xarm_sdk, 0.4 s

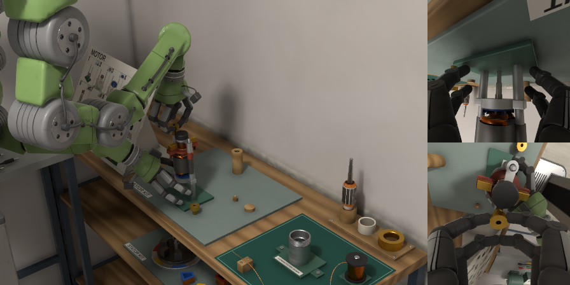R 433 -8 202, -5 15 -99, -95 -30 0, 17, tips 18 -16 130, 18 16 130, -18 6 127, -18 -6 127. L 429 -52 42, 66 -36 -66, 48 88 -1, 93, tips 19 56 147, 18 -53 147, -18 -54 147, -18 54 147. Base. Camera -329 -1300 927, 51 73 -46, 81 -59 -5
right.set_servo_cartesian([433.3, -8.5, 202.3, 179.9, 9.0, -72.7])
right.set_gripper_position(112)
right.move_thumb(18.1, -16.3, 130.2)
right.move_index(18.4, 16.3, 130.4)
right.move_middle(-18.4, 6.4, 126.9)
right.move_ring(-18.4, -6.4, 126.9)
left.set_servo_cartesian([428.9, -51.6, 42.4, -179.6, 48.7, 151.7])
left.set_gripper_position(627)
left.move_thumb(18.7, 55.8, 146.6)
left.move_index(18.4, -53.3, 146.9)
left.move_middle(-18.4, -53.7, 146.6)
left.move_ring(-18.4, 53.9, 146.8)
base.move(0.0, 0.0, 0.0)

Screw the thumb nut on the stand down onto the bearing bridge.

right.set_servo_cartesian([449.9, -8.8, 201.5, 180.1, 9.4, -123.4])
right.set_gripper_position(19)
right.move_thumb(18.1, -14.9, 130.3)
right.move_index(18.4, 11.6, 129.5)
right.move_middle(-18.4, 11.0, 129.8)
right.move_ring(-18.4, -10.8, 129.2)
left.set_servo_cartesian([426.9, -48.3, 28.3, -181.1, 47.8, 150.9])
left.set_gripper_position(716)
left.move_thumb(18.7, 56.8, 146.6)
left.move_index(18.4, -65.8, 146.0)
left.move_middle(-18.4, -54.3, 146.5)
left.move_ring(-18.4, 54.2, 146.8)
base.move(-0.2, 0.1, 0.0)
